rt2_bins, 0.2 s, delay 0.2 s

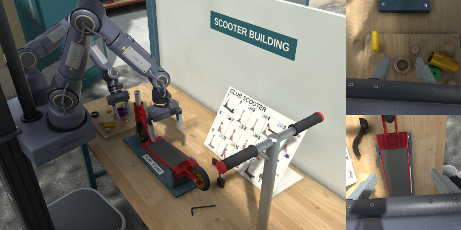R 290 -499 961, -2 -12 -99, -99 17 0, 110. L 412 -10 766, -15 -56 -81, -97 26 0, 50. Base. Camera -387 -1318 1723, 55 63 -54, 73 -68 -5

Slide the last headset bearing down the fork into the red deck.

0 128 128 128 128 128 128 0 128 128 125 128 128 128 138 128 128 128
